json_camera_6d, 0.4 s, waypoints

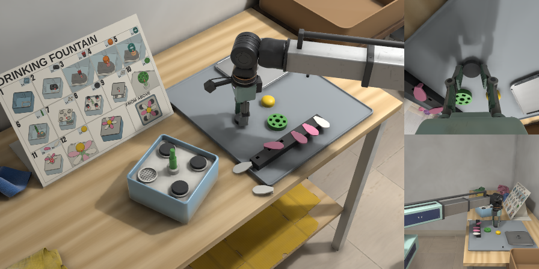R 110 -54 1543, 0 69 73, -18 -72 68, 36. Base. Camera 1109, 0 -69 -72
{"arm": {"position": [0.110, -0.054, 1.543], "rotation": [-0.984, 0.132, -0.121, -0.179, -0.716, 0.675], "gripper": 0.036}, "base": [0.000, 0.000, 0.000]}

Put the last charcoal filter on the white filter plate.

{"arm": {"position": [0.089, -0.061, 1.505], "rotation": [-0.982, 0.138, -0.127, -0.188, -0.715, 0.674], "gripper": 0.027}, "base": [0.000, 0.000, 0.000]}
